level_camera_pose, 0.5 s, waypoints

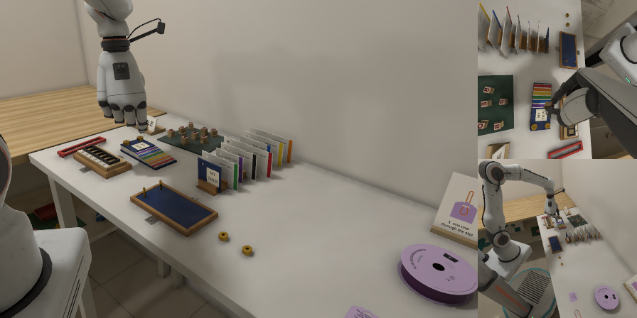R -260 332 866, -11 89 45, 30 46 -83, 0, tips 32 49 176, 30 83 180, 8 57 91, -14 53 84, -30 53 77. Base. Camera 444, 2 44 90, 100 -4 0
R435583467489589545530546417000t500500500i500500500m500500500r500500500l500500500 B500500500

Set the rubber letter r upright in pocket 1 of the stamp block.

R428584462486590542495541409001t500504499i500496499r500500499l501500500
